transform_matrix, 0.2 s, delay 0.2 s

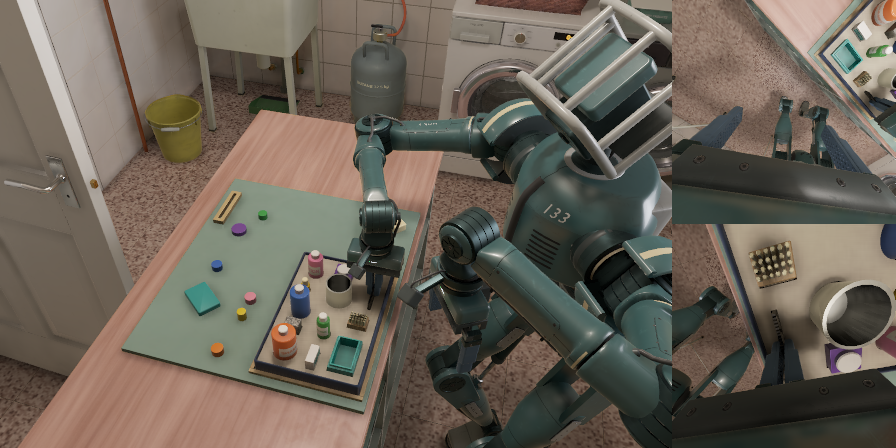R 388 -97 51, 0 0 -100, 87 -49 0, 4. L 362 206 278, 0 0 -100, 0 -100 0, 110. Base. Camera 657 712 1024, -16 -72 -68, -97 23 -1
right matrix: 0.492 0.870 -0.001 0.388 0.870 -0.492 0.004 -0.097 0.003 -0.003 -1.000 0.051; gripper: 0.004
left matrix: 1.000 0.001 0.000 0.362 0.001 -1.000 0.000 0.206 0.000 0.000 -1.000 0.278; gripper: 0.110
base: 0.000 0.000 0.000

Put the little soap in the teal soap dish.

right matrix: 0.492 0.871 -0.001 0.388 0.871 -0.492 0.004 -0.097 0.003 -0.003 -1.000 0.051; gripper: 0.015
